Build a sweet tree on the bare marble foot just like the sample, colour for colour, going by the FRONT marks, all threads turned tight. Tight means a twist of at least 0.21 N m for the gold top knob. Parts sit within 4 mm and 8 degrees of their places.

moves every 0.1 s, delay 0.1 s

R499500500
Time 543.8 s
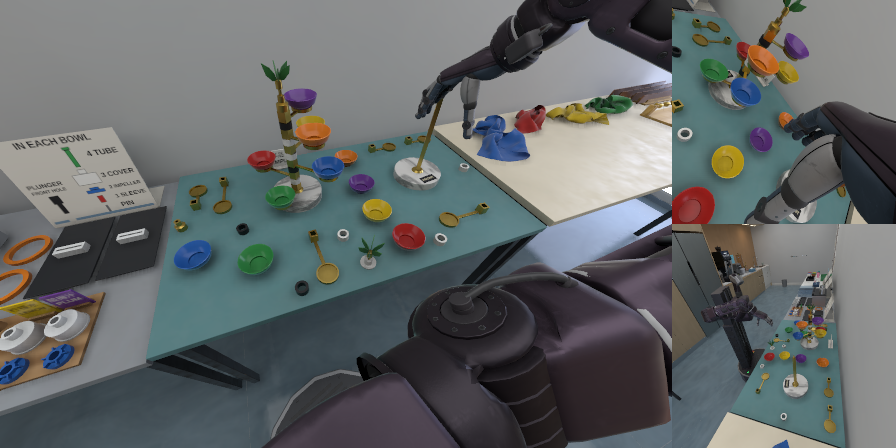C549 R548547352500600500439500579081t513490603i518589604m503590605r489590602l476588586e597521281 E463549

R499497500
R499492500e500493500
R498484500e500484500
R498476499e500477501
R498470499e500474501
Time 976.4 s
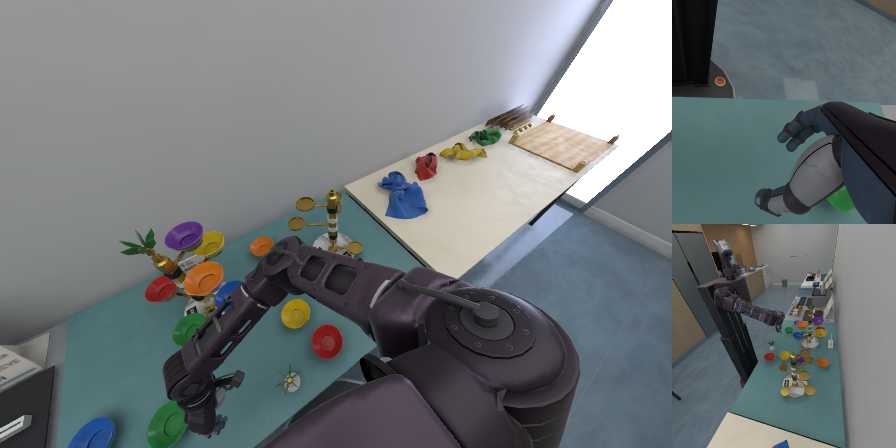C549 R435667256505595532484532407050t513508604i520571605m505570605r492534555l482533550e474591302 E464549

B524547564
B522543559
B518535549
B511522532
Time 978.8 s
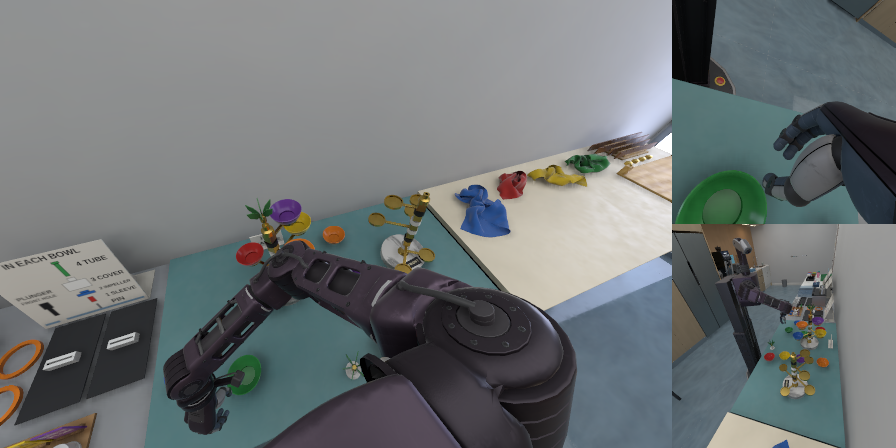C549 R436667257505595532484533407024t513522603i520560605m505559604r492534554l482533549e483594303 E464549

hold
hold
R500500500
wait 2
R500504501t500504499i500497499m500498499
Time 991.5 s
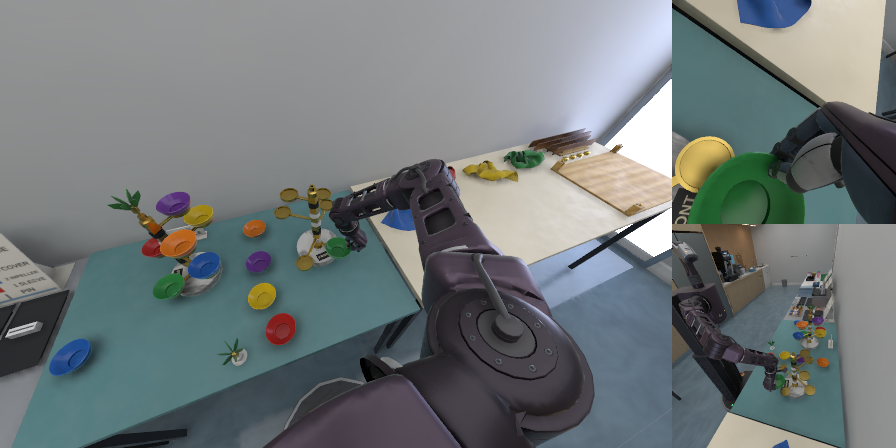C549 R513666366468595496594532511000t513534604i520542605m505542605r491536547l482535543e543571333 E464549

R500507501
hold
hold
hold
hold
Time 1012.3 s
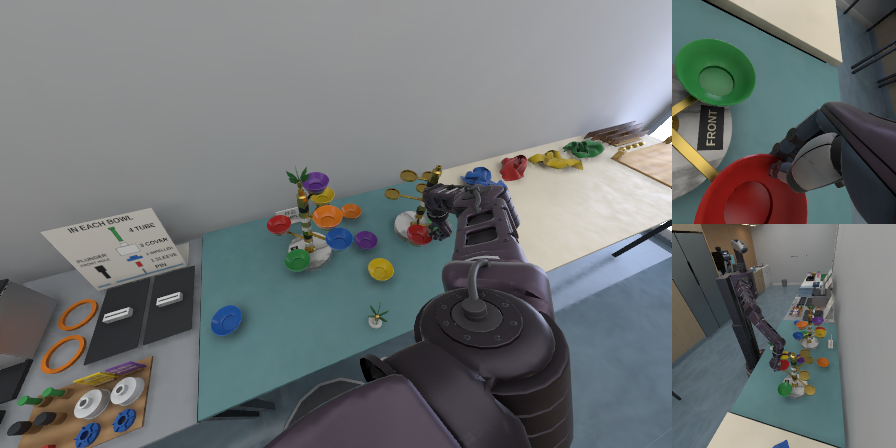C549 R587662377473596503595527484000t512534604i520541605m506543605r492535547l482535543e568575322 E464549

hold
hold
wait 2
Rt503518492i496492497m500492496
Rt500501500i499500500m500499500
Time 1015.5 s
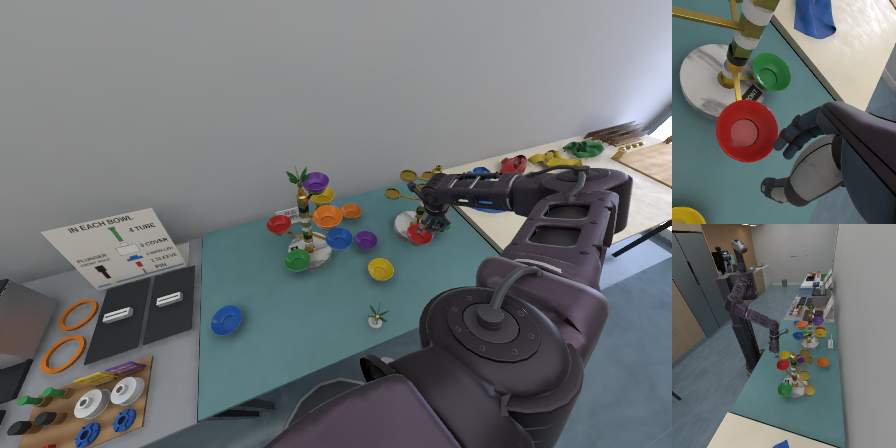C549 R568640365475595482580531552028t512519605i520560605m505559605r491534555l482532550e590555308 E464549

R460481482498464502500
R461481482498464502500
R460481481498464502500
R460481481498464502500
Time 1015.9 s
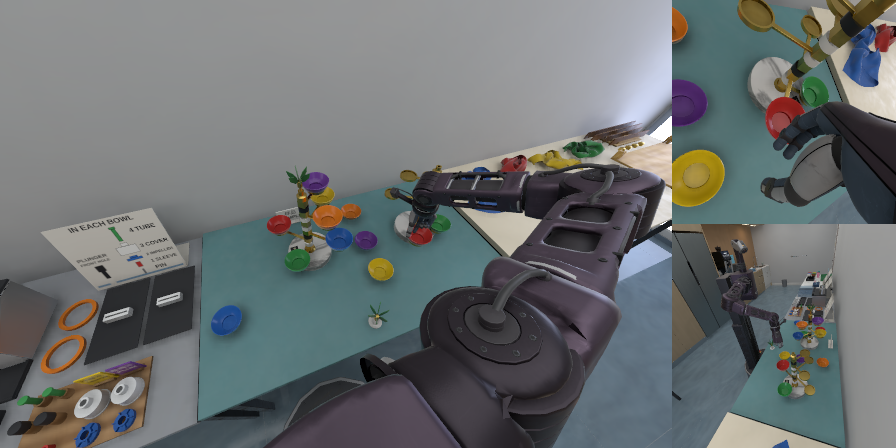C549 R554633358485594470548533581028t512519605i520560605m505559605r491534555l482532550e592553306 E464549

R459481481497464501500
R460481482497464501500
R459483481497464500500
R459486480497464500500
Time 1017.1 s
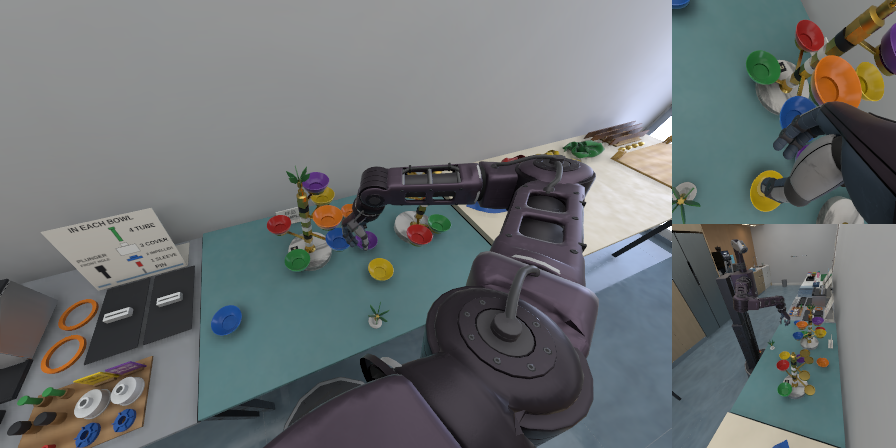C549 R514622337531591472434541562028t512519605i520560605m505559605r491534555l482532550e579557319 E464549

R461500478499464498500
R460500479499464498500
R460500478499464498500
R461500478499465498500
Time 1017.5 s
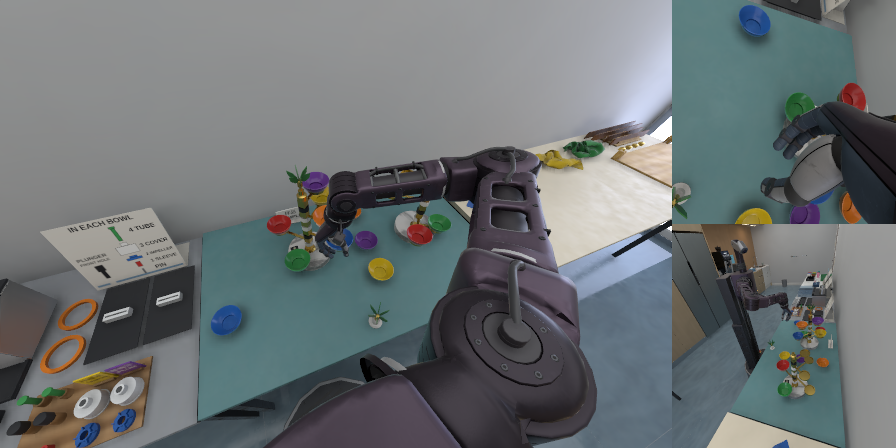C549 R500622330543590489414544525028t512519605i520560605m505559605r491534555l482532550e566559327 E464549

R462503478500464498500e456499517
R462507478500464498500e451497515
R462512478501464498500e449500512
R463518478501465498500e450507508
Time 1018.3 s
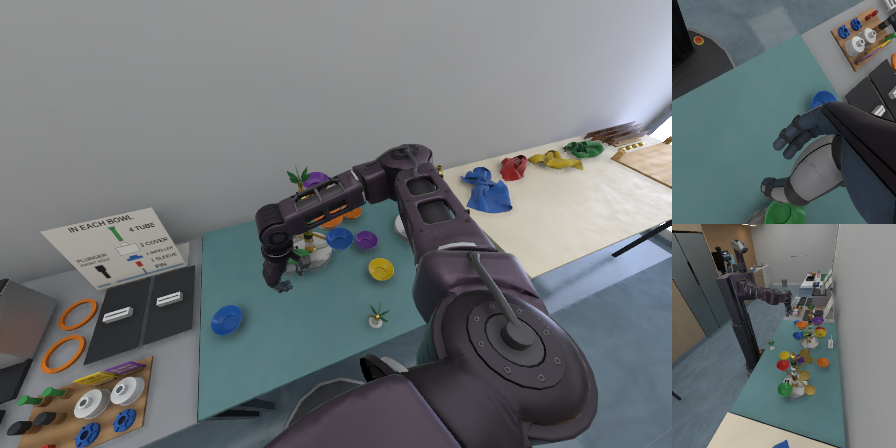C549 R472631316539587530431549448028t512519605i520560605m505559605r491534555l482532550e530563336 E464549

R463529478502464499500
R464530478502464499500
R464530479502464500500
R465529479502464500500e455514481
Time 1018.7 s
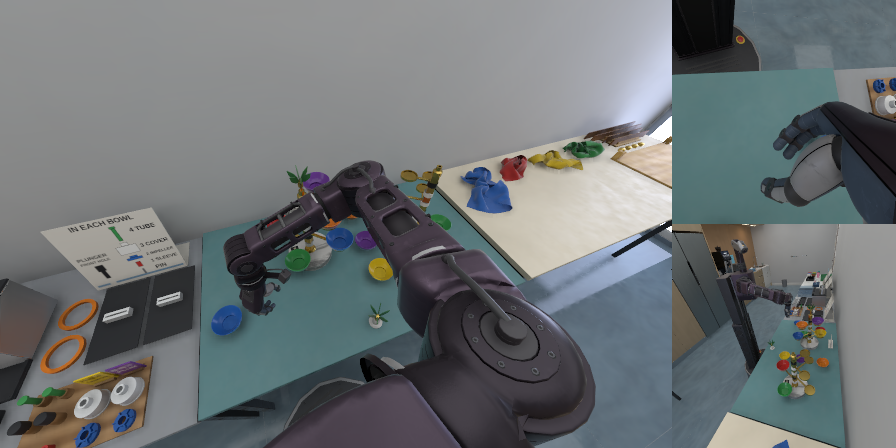C549 R458642309523585547463552423028t512519605i520560605m505559605r491534555l482532550e512570332 E464549

R465529479503464500500e458515478
R465529479503463501500e462519475
R464529479502463501500
R465529480502463501500
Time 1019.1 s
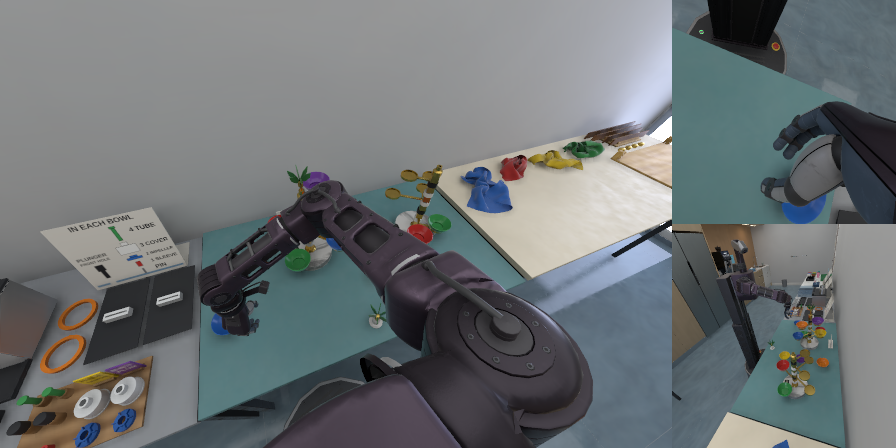C549 R445653302500584554501554416028t512519605i520560605m505559605r491534555l482532550e496577324 E464549

R467527482502466501500
R471524483502469501500
R476519486502475501500e482516475
R483514490502482501500e490515481
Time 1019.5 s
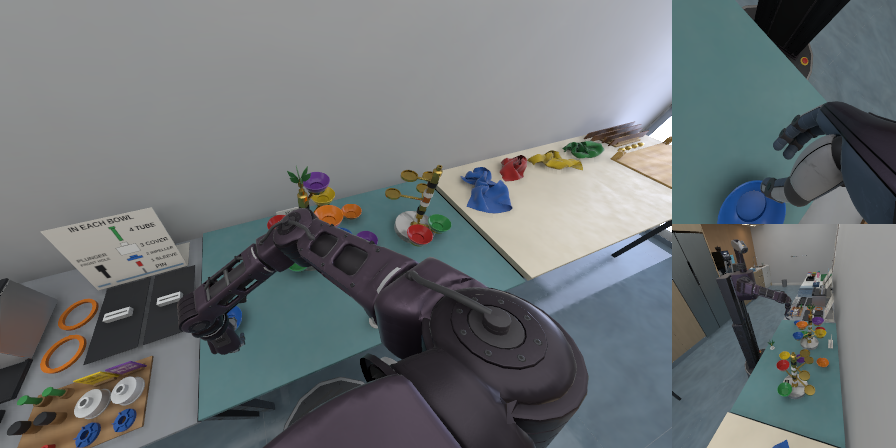C549 R431663295475583550536556426028t512519605i520560605m505559605r491534555l482532550e484583313 E464549

R490508494501490501500e496511489
hold
hold
hold
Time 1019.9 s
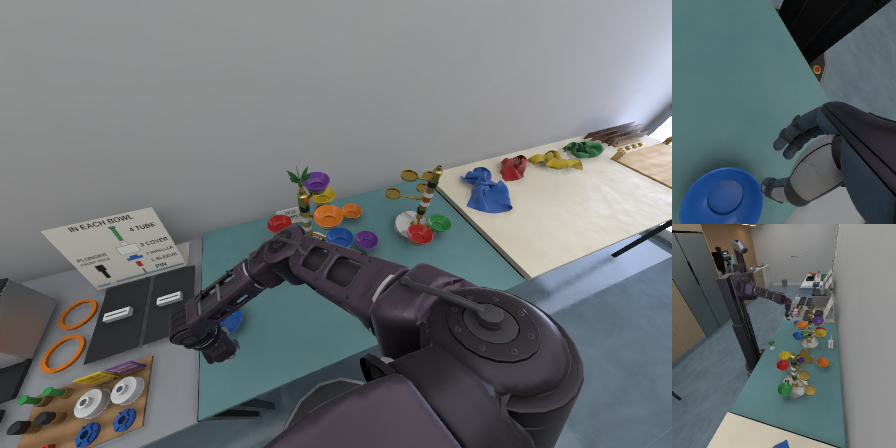C549 R426667292467582547548557434028t512519605i520560605m505559605r491534555l482532550e481587307 E464549

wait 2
R500501500
R501501500
hold
R501500499500499500500
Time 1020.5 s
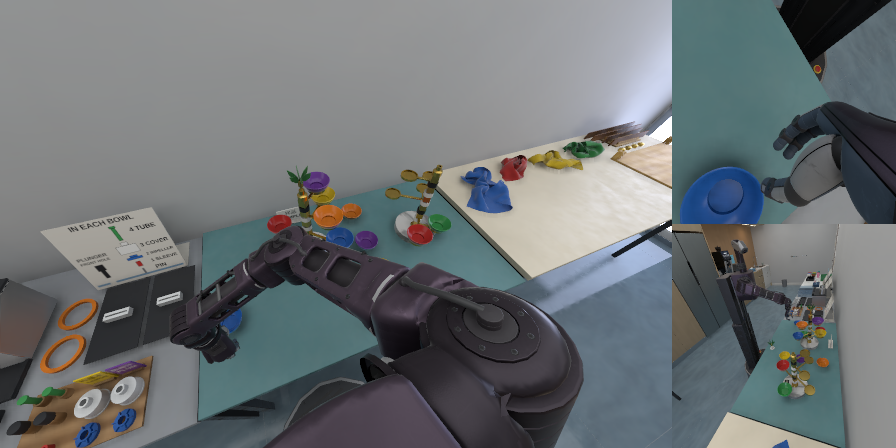C549 R426667293466582547548557433028t512519605i520560605m505559605r491534555l482532550e482588307 E464549

hold
hold
R498504501t500501500
R496509504t501507499i500497500m500498500l500501500e501509493
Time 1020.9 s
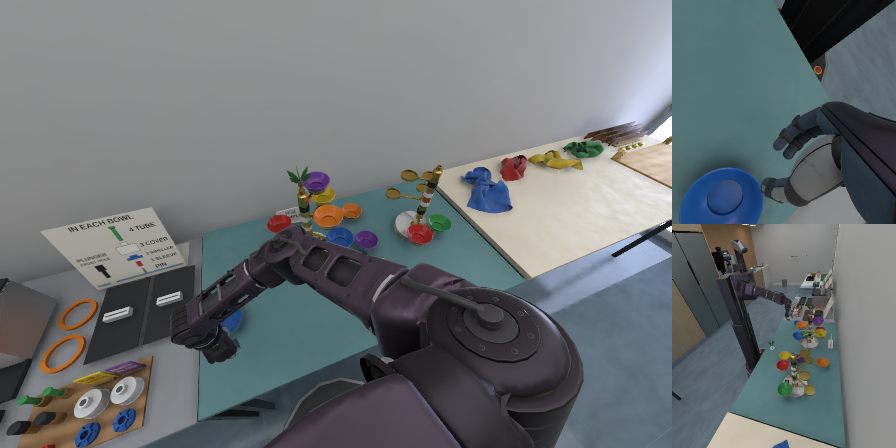C549 R427668292466582546548557434028t512519605i520560605m505559605r491534555l482532550e482588307 E464549

R493517508500501500500t500502500i500498500e501517486
R492523511t501508498i500497499m500497499r500500499e500521481
R492525512t500498500i500499500m501500500r501500500e497521477
R493523511m500500501e495518476
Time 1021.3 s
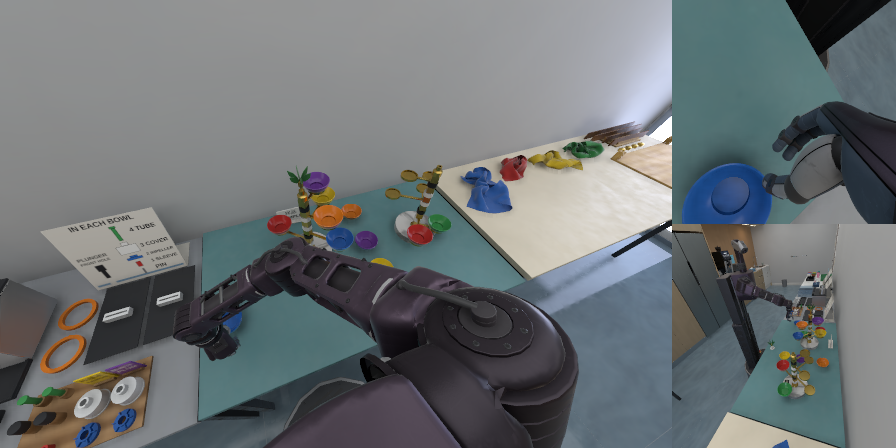C549 R424673295467582546548557433021t513523604i520557605m505557605r491534555l482533550e482593303 E464549

R494519509i500501501r500500501e494513477
R495516506e493509479
R496511504e494506484
R498507503e496505489
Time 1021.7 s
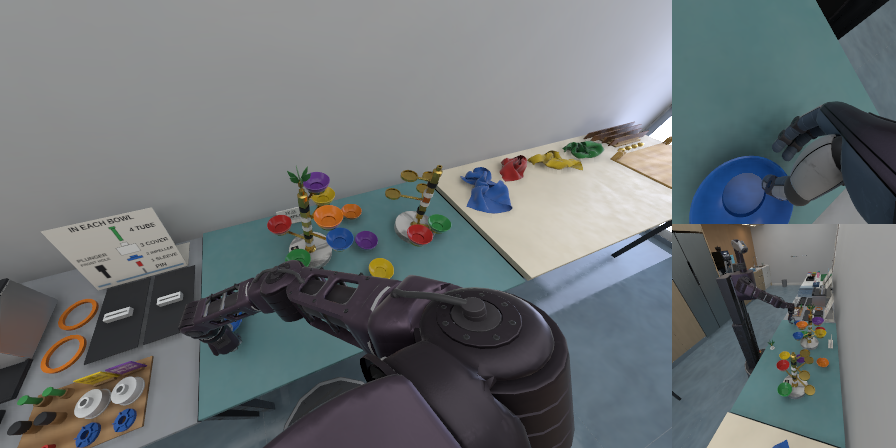C549 R422681299467582546548557433024t513521604i520558606m505557606r492534556l482533550e479598294 E464549

R499503501
hold
hold
Rt500504501i500494500m500494500
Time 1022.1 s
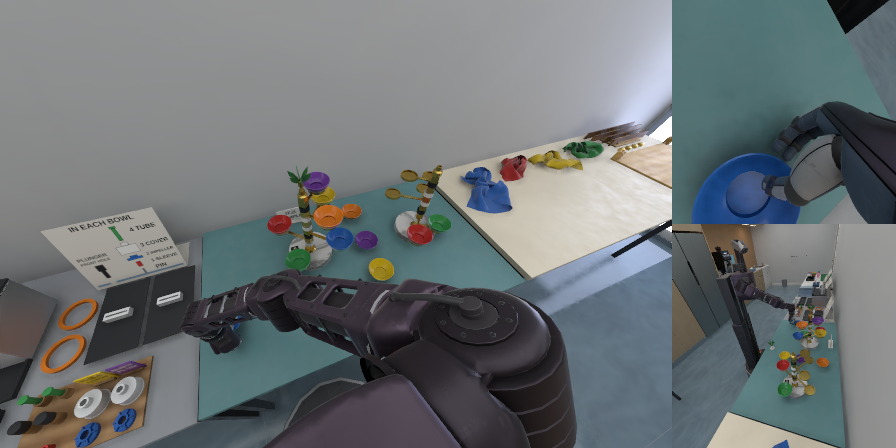C549 R421683300466582546548557433024t513521604i520558606m505557606r492534556l482533550e479599291 E464549

hold
Rt500505500i500494500m500494500
Rt500506500i500494500m500494500
Rt500506500i500494500m500494500
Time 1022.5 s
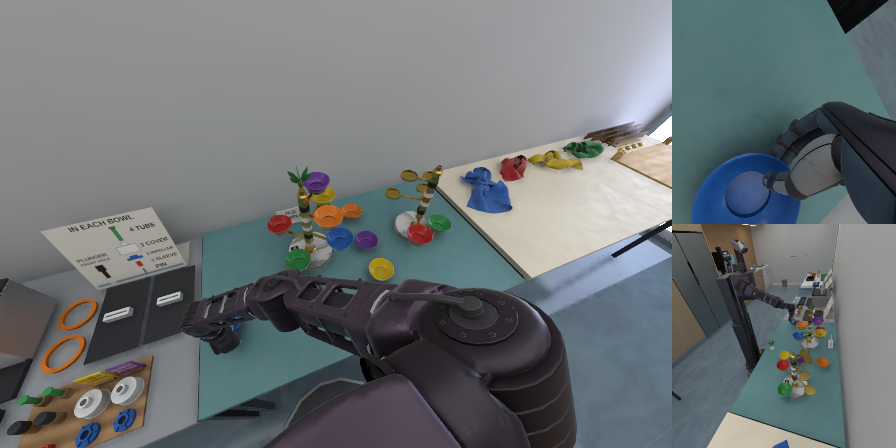C549 R421683300466582546548557433013t513525605i520551606m505551606r492534556l482533550e479599291 E464549

Rt500505500i500493500m500494500
Rt500506499i500493499m500494499
Rt500506499
Rt500502499i499498499m500499499
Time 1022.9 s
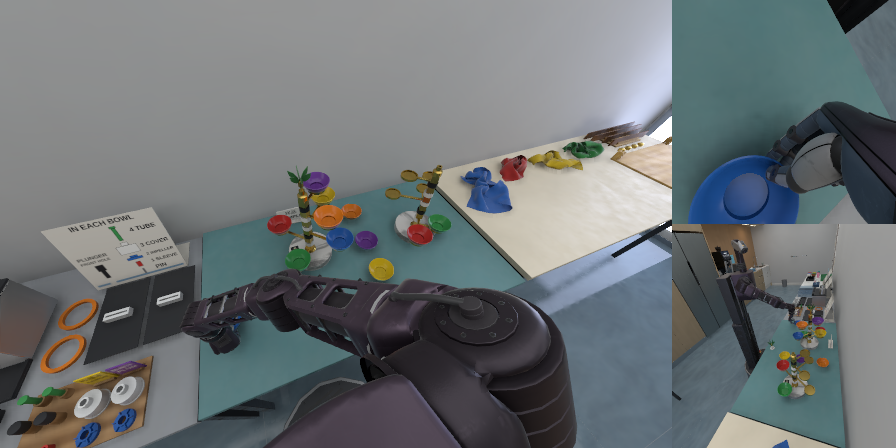C549 R421683300466582546548557433000t513531605i521544606m505544606r492534556l482533550e479599291 E464549

Rt501515494i498493497m500493496r500500498l500500499
Rt503527486i496486494m499487492l500500498
Rt505534480i495482491m498483489r500500497
Rl501500498
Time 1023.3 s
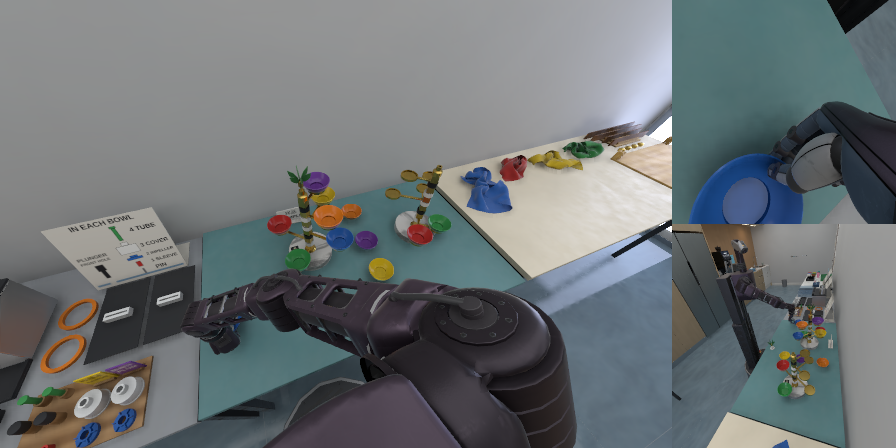C549 R421683300466582546548557433000t513534604i518543606m505543605r492534554l482533548e479599291 E464549

Ri496481490m498485490r500500498l501501498
R500497499r500500498
R500493499i495482490r500500498l500500498
R501485500
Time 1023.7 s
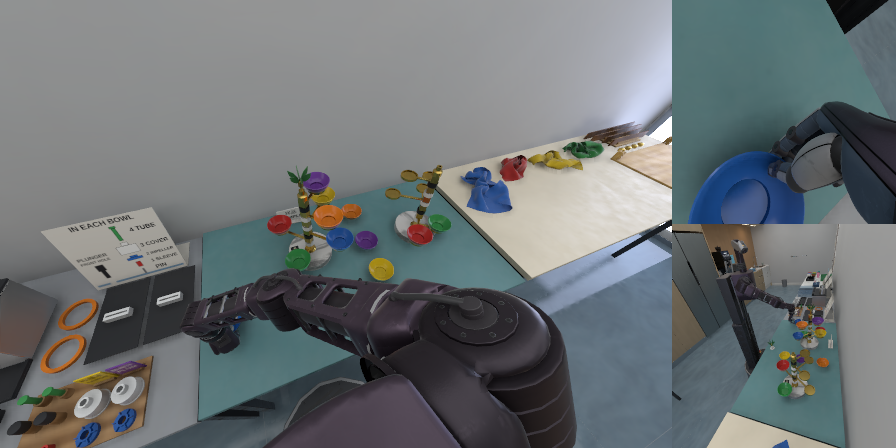C549 R421682300466582546548557433000t513534604i520543605m506543605r492534551l482534546e479599292 E464549

R502476501500502500500t504531481i495483491r500500498l500500498
R505465504500505500500
R510456508500510500500
R517448514500516500500t504531482r500501498l500501499e518470545
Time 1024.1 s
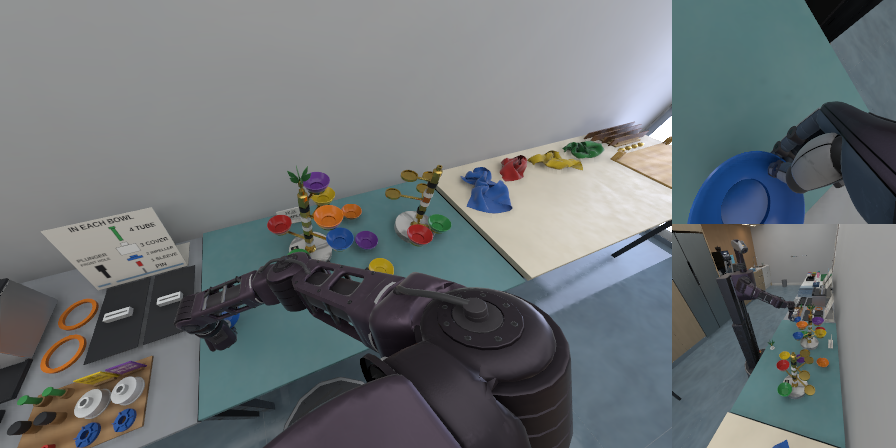C549 R423670301469582548544557431000t513535603i519543605m506543605r492534549l482534544e484595303 E464549

R523443518500522500500e518455550
R529440522500527499500e518441550
R532441524500530499500e521439544
R533440526500532499500e523438537
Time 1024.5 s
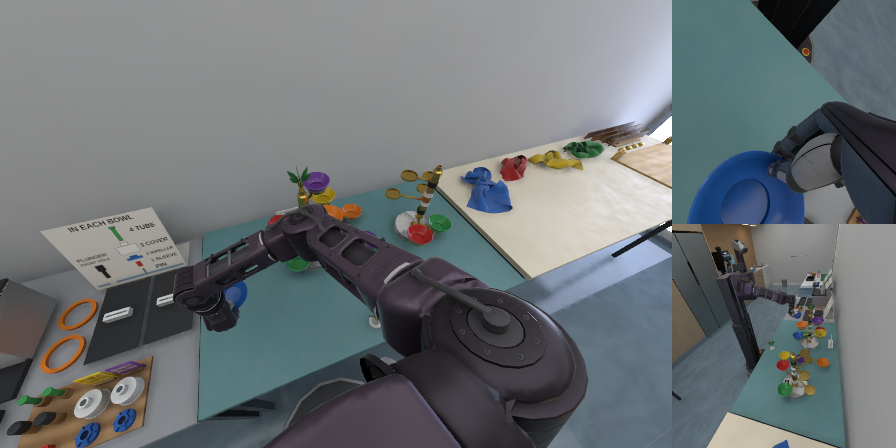C549 R432652308482582555524558422000t513535603i519543605m506543605r492534548l482535543e489583317 E464549

R533440526499532499500r500501499l500500499e524436530
R533438526499532499500e527435524
R532438526499532499500
R532438526500532500500
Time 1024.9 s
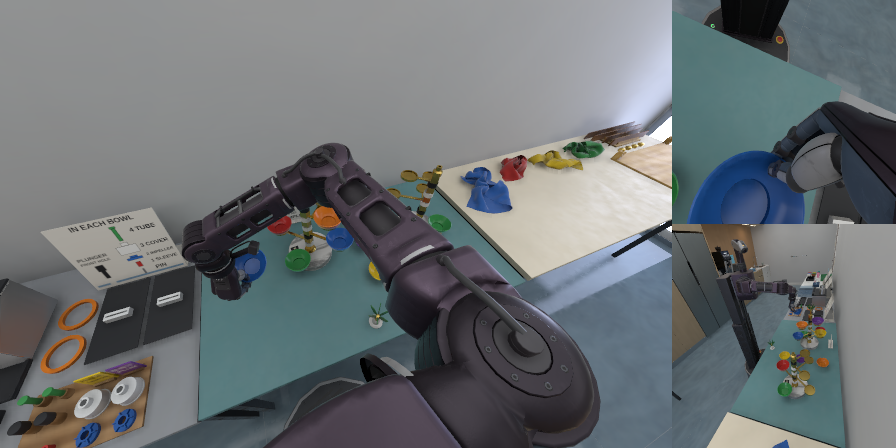C549 R445630318505582557492557419000t513535603i519543605m506543605r492535547l482535542e498559329 E464549

R532440526500532500500e535445508
R532439526500531499500e534440502
R532438527500532499500e535442497
R532438526500532499500e539453495
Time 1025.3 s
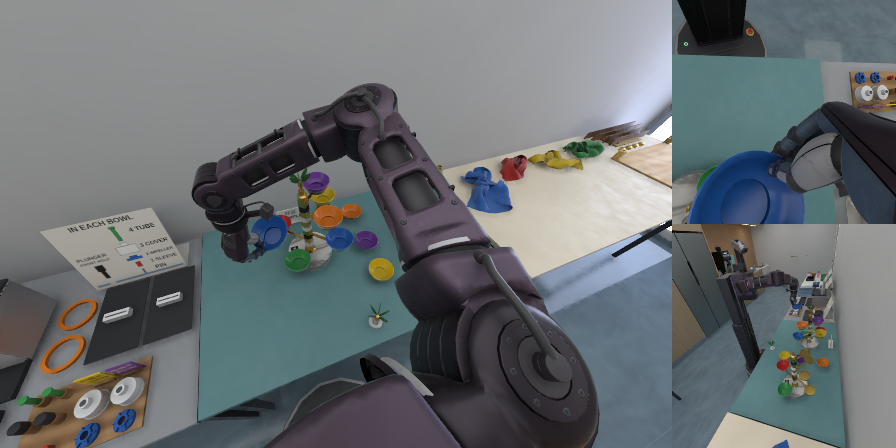C549 R457607328527582551461557428000t513535603i519543605m506543605r492535547l482535542e512539333 E464549

R533438527500532499500e537453490
R531442526500530500500e533460488
R527447523500527500500e528465487
R521458518500521500500e520473488
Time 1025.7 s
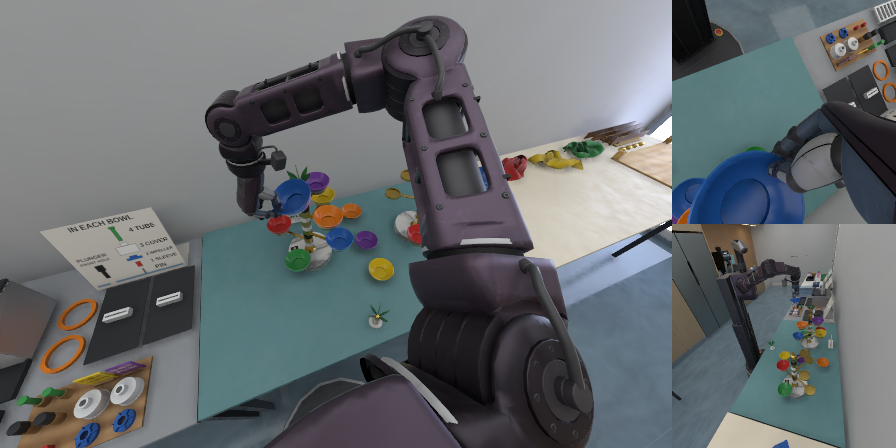C549 R470585337544582536436557449000t513535603i519543605m506543605r492535547l482535542e526522330 E464549

R515469513500515499500e513480490
R509482507500509499500
hold
R501497500
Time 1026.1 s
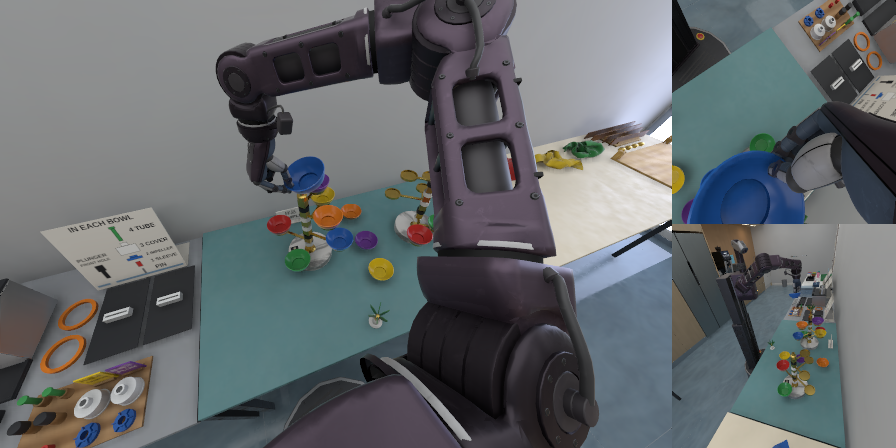C549 R475575342550582527428557461000t513535603i519543605m506543605r492535547l482535542e532514327 E464549

hold
hold
hold
Rt503530482i496482491r499501500
R499499498
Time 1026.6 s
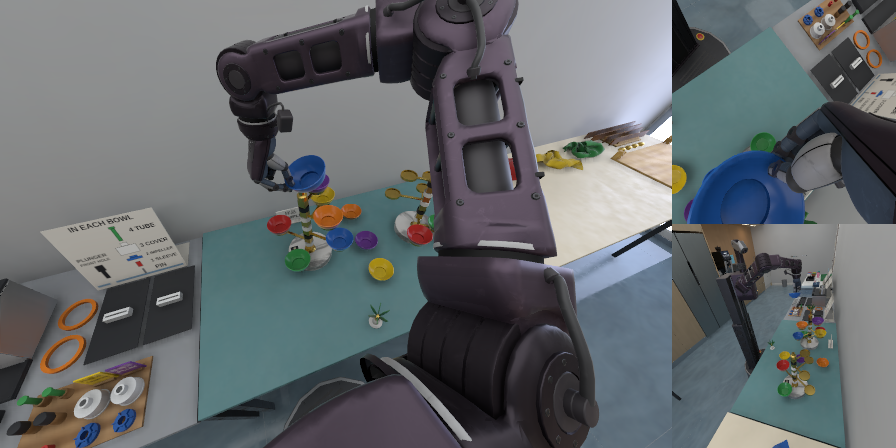C549 R475575342550582527428557461000t513535603i519543605m506543605r492535547l482535542e532514326 E464549

hold
hold
B500498500
B501493500
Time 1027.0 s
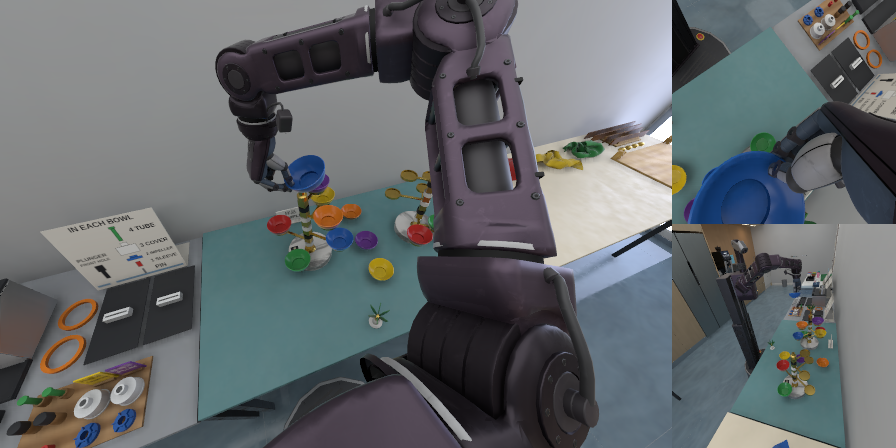C549 R475574342551582527428557461000t513535603i519543606m506543605r491536547l482535542e532514326 E464549

R500500498 B501486500
B502478500
B502471500
B503464500
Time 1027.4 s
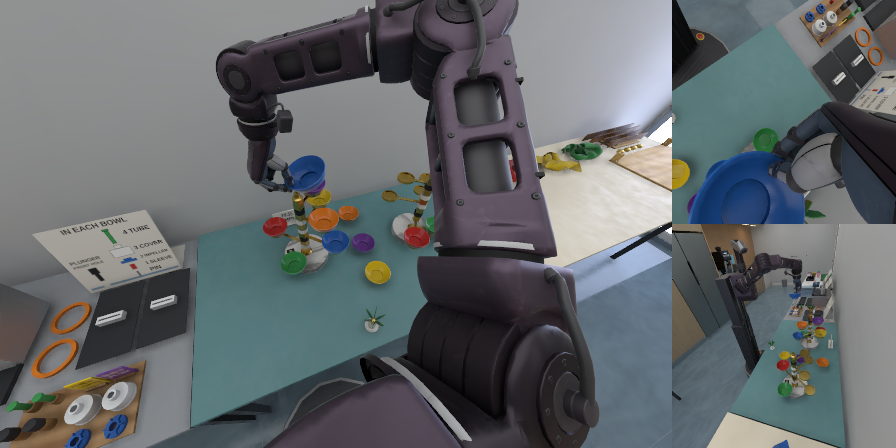C549 R476574342551582527428557461000t513535603i519543606m506543605r491536547l482535542e533514327 E465549

B503458500
B504452500
B504447500
R500499499 B505442500
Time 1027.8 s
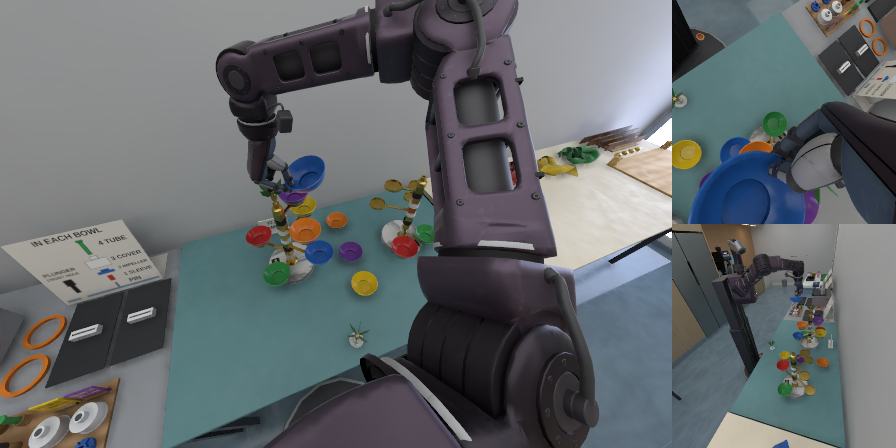C549 R476575342551582527428557461000t513535603i519543606m506543605r491536547l482535542e532514327 E465549

B505439500
B505436500
B505435500
B505433500
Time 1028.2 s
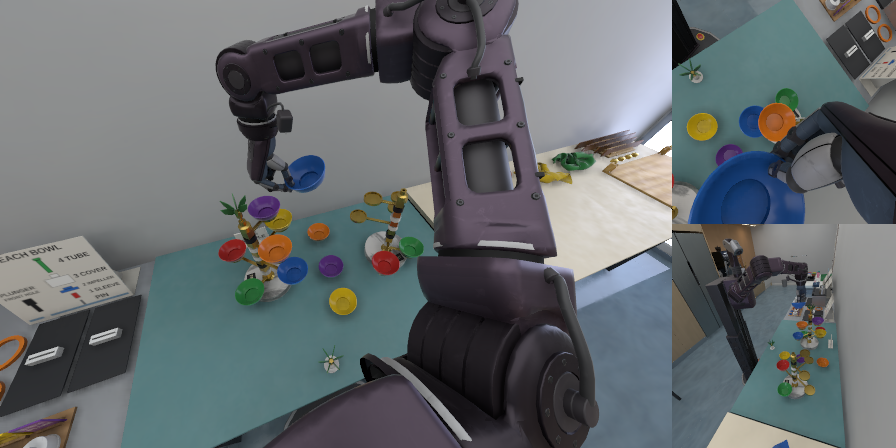C549 R475575342550582527428557461000t513535603i519543606m506543605r491536547l482535542e529514324 E464549

B505434500
B505435500
B505437500
B505440500
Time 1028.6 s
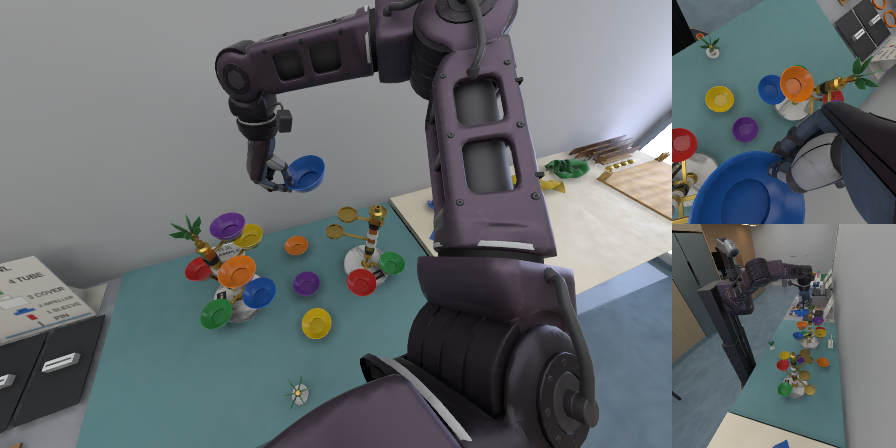C549 R475574342550582527428557461000t513535603i519543606m506543605r491536547l482535542e529514324 E464549

B505444500
B504449500
B504454500
B503460500
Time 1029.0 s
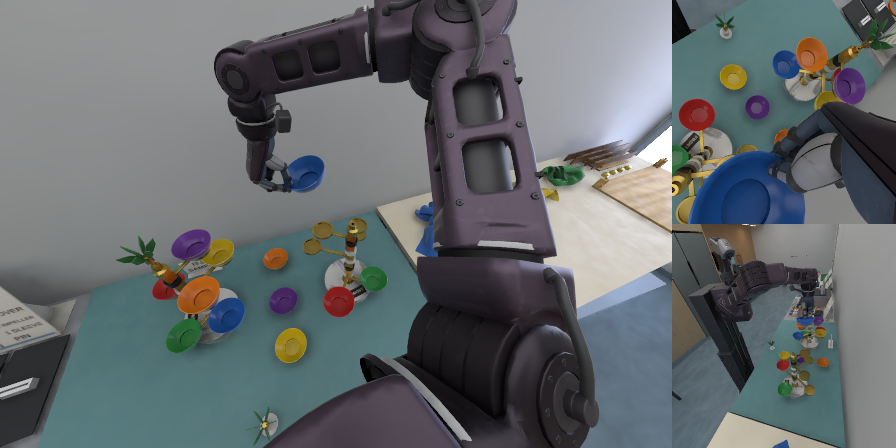C550 R475575342550582527428557461000t513535603i519543606m506543605r491536547l482535542e529514324 E464549

B503467500
B502474500
B501482500
B501489500
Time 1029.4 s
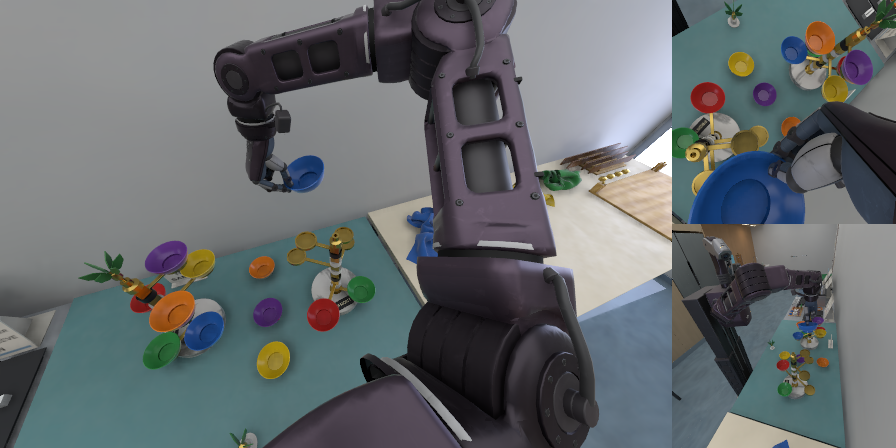C550 R475575341550582527428557461000t513535603i519543606m506543605r491536547l482535542e530514325 E464549

hold
hold
hold
hold
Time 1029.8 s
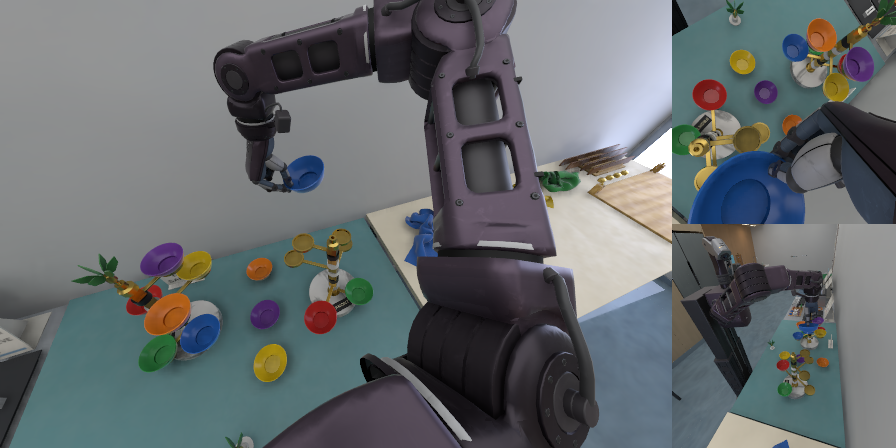C549 R475574342551582527428557461000t513535603i519543606m506543605r491536547l482535542e532514326 E464549

hold
hold
Rt503529483i495483491m498484490
hold
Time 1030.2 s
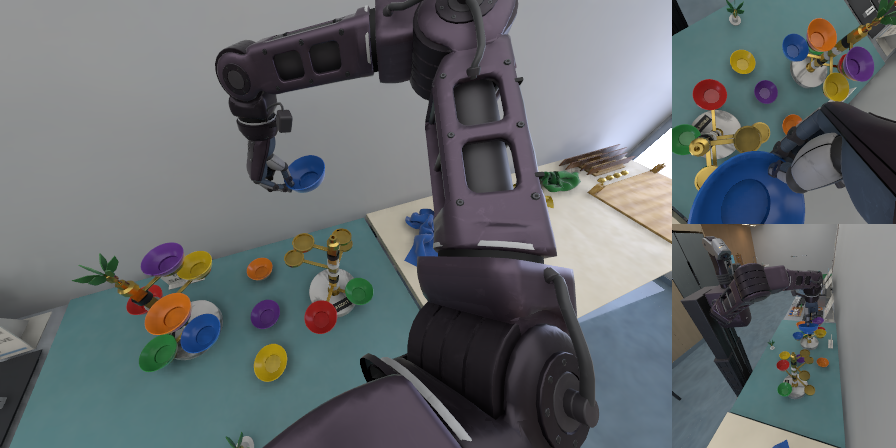C549 R475574342550582527428557461000t513535603i520543605m505543605r491536547l482535542e532514326 E464549

hold
Ri495486493
hold
hold
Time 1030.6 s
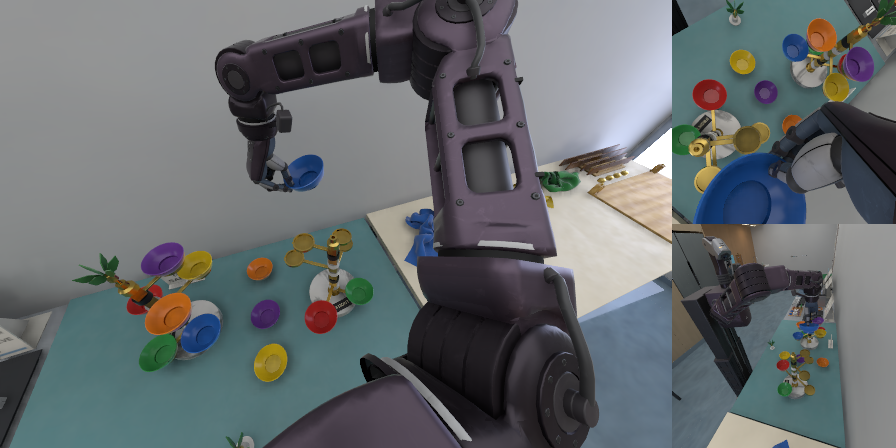C549 R475574342550582527428557461000t513535603i520542605m505543605r491536547l482535542e532514326 E464549

R503503501500503500500i495484492
R507508504500507500500
R514518511500514500500
R521526517500520500500i495486492
